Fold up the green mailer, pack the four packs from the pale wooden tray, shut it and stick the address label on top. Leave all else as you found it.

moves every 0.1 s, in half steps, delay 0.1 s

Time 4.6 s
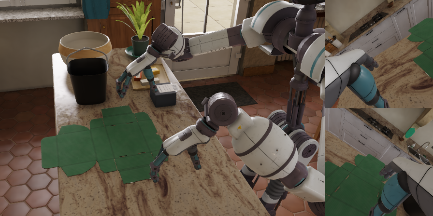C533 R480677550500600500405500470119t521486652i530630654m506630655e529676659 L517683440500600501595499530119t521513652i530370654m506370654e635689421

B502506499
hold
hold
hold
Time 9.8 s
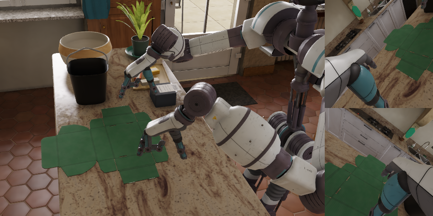C533 R480677549500600500405500470085t521486652i522629653m508554593e530676657 L504680457505600497599495486085t521514652i522371653m508446593e621674415

L477488539502532499500e476442489
L479484535502532499500e477440487
L480482529503530500500e481440489
L481486525504528499500e483442491
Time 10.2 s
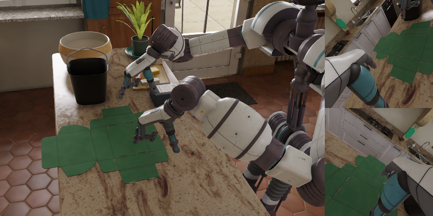C533 R480677548499600500405499470085t521486652i522629653m508554593e529676657 L499677465505600496593494463085t521514652i522371653m508446593e616662412

L482482519503526500500e485440491
L486484514503524500500e488442491
L486486508504520502500e491446492
L485482504504516502500e494446492
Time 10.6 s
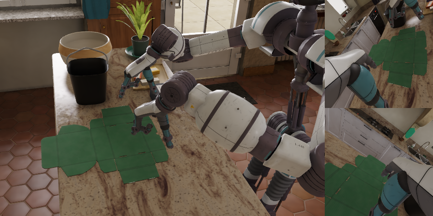C533 R480677549500600500405500470085t521486652i522629653m508554593e530676657 L496674470505600496584494446085t521514652i522371653m508446593e612650411

L487480500502514503500e496448495
L490482497502512503500e499454496
L491484495502510503500e501458494
L489488493504508502500e499464496
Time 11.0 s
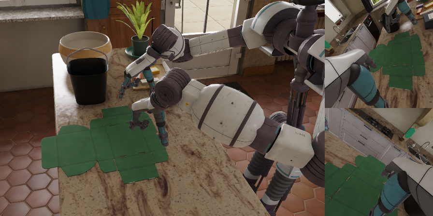C533 R480677549500600499405499470085t521486652i522629653m508554593e530676657 L493670470502600498577497437085t521514652i522371653m508446593e611637409

L491488492502508503500e500470497
L492486493502506503500e502472499
L496492495501504502500e502480499
L498494497e500488500
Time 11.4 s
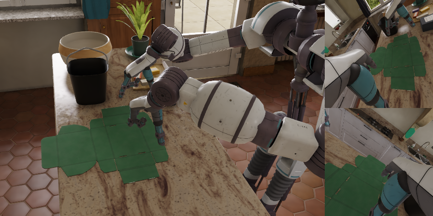C533 R480677548500600499405499470085t521486652i522629653m508554593e529676657 L491667468501600500574499433085t521514652i522371653m508446593e611632409

L498496497e502492499
hold
hold
hold
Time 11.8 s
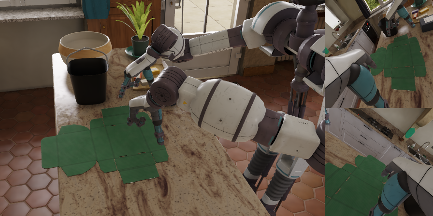C533 R480677549500600500405500470085t521486652i522629653m508554593e530676657 L491667468500600500574500433085t521514652i522371653m508446593e611630409

hold
hold
hold
hold
hold
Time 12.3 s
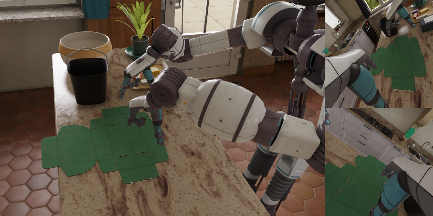C533 R480677549500600500405500470085t521486652i522629653m508554593e530676657 L491667468500600500574500433085t521514652i522371653m508446593e611630409

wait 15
R500500500500498500500i500498501 L501502504500502500500i499502501
R497504500500490500500t500504501i500489502 L509514524497508500500t500496501i499511502
R493510498500480500500t500507502i500486502 L516528549496512498500t500493501i500512502
R488516497500470500500t500510501i500486501 L524542575493518495500t500490501i500508501
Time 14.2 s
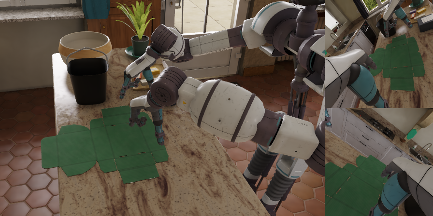C533 R479678548500600500406500466079t522488652i522622654m508554593e530676657 L492669471500600499572499430079t521512652i521378654m508446593e611631409

R486518498500464500500t500510501i500489500 L531552590493522495500t500490501i500505500
R486520498499462498500t500511500i500489500 L533556596491526495500t500495500i500504500e470512516
R485520497497460500500t500510500i500489500 L533556596491526495500t500495500i500504500e463510521
R485518494497460500500t500509500i500490500 L533554596492524493500t500496500e459512525
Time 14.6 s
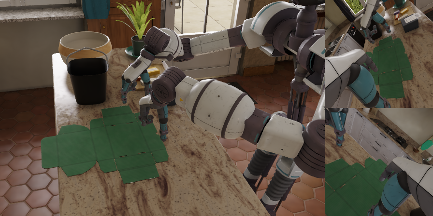C533 R477682548500600500418500443058t522502654i522606655m508554593e531677661 L498679489503600493559492420065t522501653i521386655m508446593e606634412

R486520496498462501500t500509500i500496500 L534556598492524493500i500503500e457518529
R486522496500462500500t500509500i500497500 L534558598492524493500t500492501i500509501m500500497e454520532
R485520497499460498500t500509500 L533558596493524495500t500499500i500501500m500499500e450520534
R485520497499460498500t500501500i500495500 L530562593493522495500i500497500m500500501e452522536
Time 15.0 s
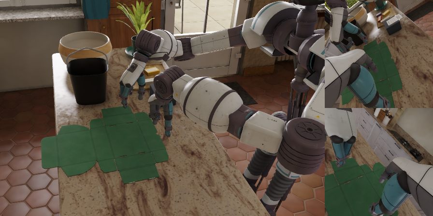C533 R474686546500600500437500422044t522513654i522599655m508554593e533677663 L505691509505599486544485411056t522495654i521392655m508446591e596637418

R485522497497462500500t500510499i501485498m501500497 L531570588495520497500e454528539
R486518496498462501500t500500499i499500500m501500500 L526576579496516498500
R488520497500462500500t500502499i500502500m500500501 L525582567498512497500
R488522494500460500500i499508501 L518576549
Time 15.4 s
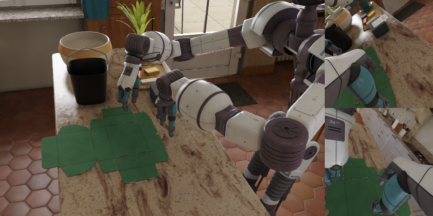C533 R471690546500600500462500408035t522518653i522593654m509554592e532677662 L511706527506598481531480407060t522497653i521387655m508446593e587642426

R485520494499460498500 L510560533500502500500
R485520494500462500500 L505534516
R486520496500462500500 L503514508
R486518496500460500500
